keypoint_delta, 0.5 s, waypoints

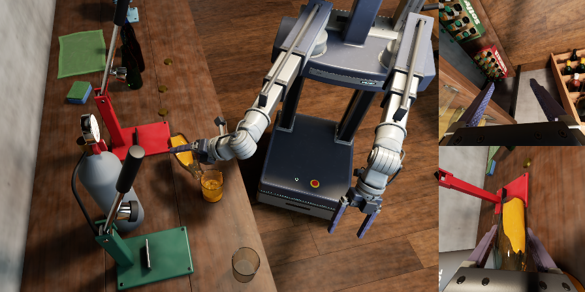R -121 830 560, -74 60 29, 65 75 13, 60. L 358 892 333, -23 87 -45, 97 21 -8, 80. Camera 932, 0 82 58, 100 1 0

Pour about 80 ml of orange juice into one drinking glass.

R466497395500501479480488483 L500500500
